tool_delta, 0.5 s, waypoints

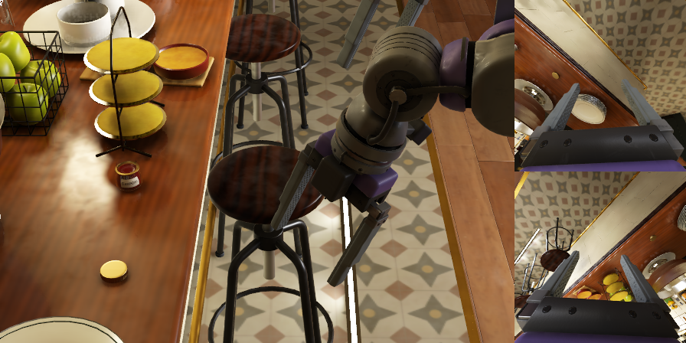R 136 540 1013, -37 93 -3, -73 -31 -61, 80. L 41 600 693, -35 93 7, 65 30 -69, 80. Camera 761, -2 58 81, 100 3 0

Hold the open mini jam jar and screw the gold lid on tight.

R411549609456502594500 L479422575543503408500
